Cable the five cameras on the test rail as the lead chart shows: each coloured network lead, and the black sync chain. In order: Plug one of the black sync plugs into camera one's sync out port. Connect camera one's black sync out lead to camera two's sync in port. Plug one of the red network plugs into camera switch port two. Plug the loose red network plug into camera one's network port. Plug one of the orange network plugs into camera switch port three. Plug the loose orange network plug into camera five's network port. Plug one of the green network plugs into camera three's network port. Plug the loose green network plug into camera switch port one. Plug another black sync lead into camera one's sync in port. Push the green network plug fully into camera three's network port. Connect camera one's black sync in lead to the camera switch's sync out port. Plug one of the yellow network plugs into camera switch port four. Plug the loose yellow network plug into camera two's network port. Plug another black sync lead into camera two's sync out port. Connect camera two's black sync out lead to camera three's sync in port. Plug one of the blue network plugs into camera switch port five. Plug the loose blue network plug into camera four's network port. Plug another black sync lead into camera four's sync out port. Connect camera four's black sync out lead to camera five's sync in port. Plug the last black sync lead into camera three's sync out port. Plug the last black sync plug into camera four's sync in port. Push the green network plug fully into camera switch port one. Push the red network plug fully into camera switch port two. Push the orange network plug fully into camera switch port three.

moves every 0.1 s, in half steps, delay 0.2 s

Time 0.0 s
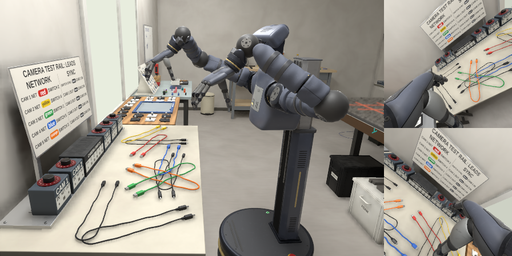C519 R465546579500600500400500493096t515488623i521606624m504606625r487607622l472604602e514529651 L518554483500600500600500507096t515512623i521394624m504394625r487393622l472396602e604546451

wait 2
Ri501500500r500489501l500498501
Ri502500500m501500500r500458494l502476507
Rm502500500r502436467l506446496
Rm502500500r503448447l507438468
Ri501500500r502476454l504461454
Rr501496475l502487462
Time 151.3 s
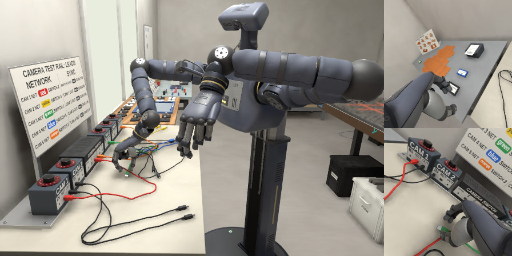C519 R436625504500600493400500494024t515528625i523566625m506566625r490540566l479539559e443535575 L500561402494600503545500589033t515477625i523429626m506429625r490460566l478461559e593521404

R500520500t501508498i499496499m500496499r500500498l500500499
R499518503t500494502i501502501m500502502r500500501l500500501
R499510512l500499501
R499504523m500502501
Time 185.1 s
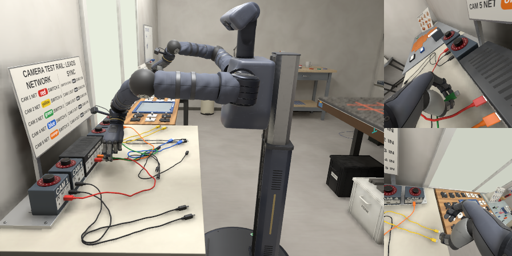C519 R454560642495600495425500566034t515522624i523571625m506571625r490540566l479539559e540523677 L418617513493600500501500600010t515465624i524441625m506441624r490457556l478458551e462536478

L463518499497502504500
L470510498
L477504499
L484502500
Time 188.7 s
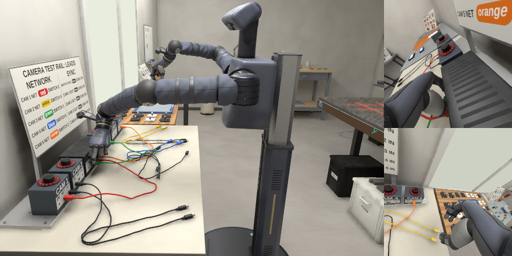C519 R455560642495600495425499566034t515522624i523571625m506571625r490540566l479539559e540523677 L403622514489599494492505600008t510463622i524441625m510440625r490457556l478458551e462547495

hold
L480502506
hold
L484502504t506479492i498511496m496511495
L497500499t501496499i500502499m499502499
L504496495t500501500i500499500m501499500
L507492496t500502500i500497500m501498500
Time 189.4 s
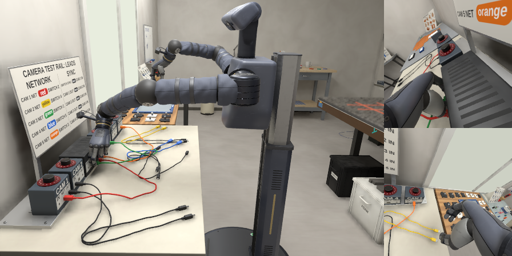C519 R455560642495600495425499566034t515522624i523571625m506571625r490540566l479539559e540523677 L403622514489599495492504600008t510463623i524441625m510440625r490457556l478458551e462547494

L505482497t500503500i500496500m501497500
R504498498 L506470499t501505500i500495500m500495500r500501501l500501501
L511464499t503506501m499497500r500503503l500500503
L520458498t504505501r500502506l500501504
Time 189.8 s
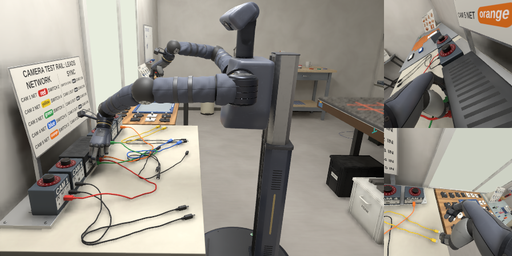C519 R454560643495600495425500566034t515522624i523571625m506571625r490540566l479539559e540523677 L403621514488599496494504600014t509466623i524438625m510437625r490457556l478458551e461543491

L531450499502502499500t504502501m497500500r500501504l501503504
L547444499503506496500m497500500r500500503l501502505
L549450498503508494500r500500502l500500503
L532474496505508493500t501500500r500500502l500499503
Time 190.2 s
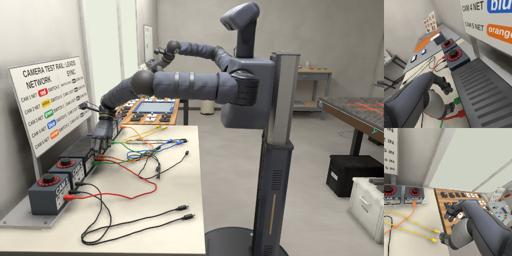C519 R454560643495600495425500566034t515522624i523571625m506571625r490540566l479539559e540523677 L408611513488599496494503600023t513472624i524434625m509434625r490460561l478460555e461536485

L512504498505508493500r500500502l501500502
L502528499r500500502l501500501
L498536501r500500502l501501501
L500530500r500500502
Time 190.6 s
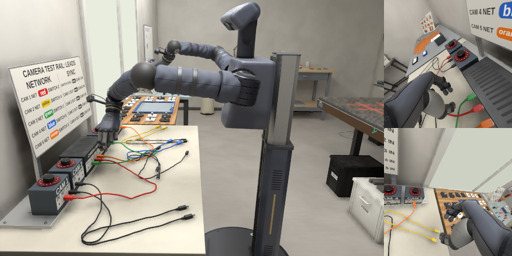C519 R454560642495600495425500566034t515522624i523571625m506571625r490540566l479539559e539523677 L415605513492600500500500600023t515472624i524434625m507434625r490460563l478460559e462531478

L500520500
L500510500
L500502500
hold
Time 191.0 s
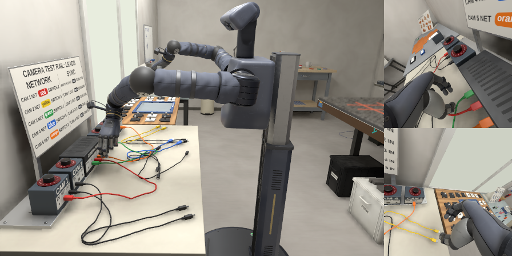C519 R454560642495600495425500566034t515522624i523571625m506571625r490540566l479539559e539523677 L415612513493600500501500600023t515472624i524434625m507434625r490460566l479461560e462534479

hold
L510480490500496500500t500506500i499495500m500495500
L519464481500488500500
L527466474500470500500
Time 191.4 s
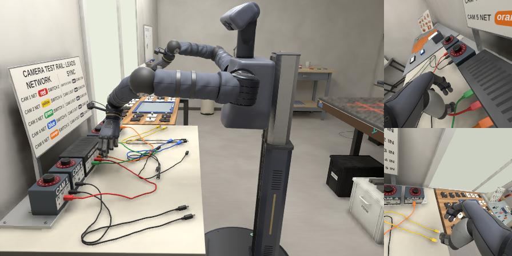C519 R454560642495600495425500566034t515522624i523571625m506571625r490540566l479539559e539523677 L415612513493600500501500600023t515472624i524434625m507434625r490460566l479461560e462534479

L530478472500452500500i500498500
L530484472500442500500e503496485
L528488471500438500500e502486492
L527488474499438498500e504486491
